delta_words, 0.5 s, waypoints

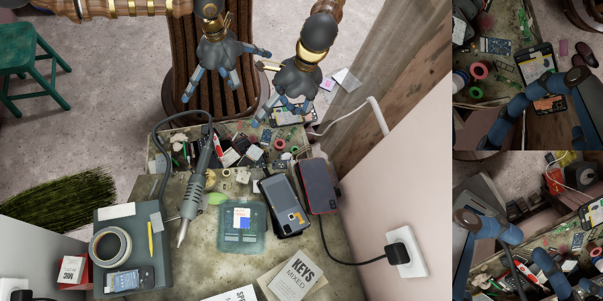R -4 815 597, 17 98 -8, 46 -15 -87, 22, tips 0 -21 163, 146 0 157, 0 21 163, -146 0 158. L 173 830 513, -11 99 -7, -58 -1 81, 0, tips 0 9 162, 121 0 175, 0 -11 162, -121 0 175. Camera 1721, -1 92 40, 100 1 0

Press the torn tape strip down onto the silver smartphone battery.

R right 60 down 97 away 63 tipnear 21 cw 13 tipright 2 close 1t500500500m500500500r500500500 L right 16 down 58 away 10 ccw 2 close 1t500498499m500504498r500500500
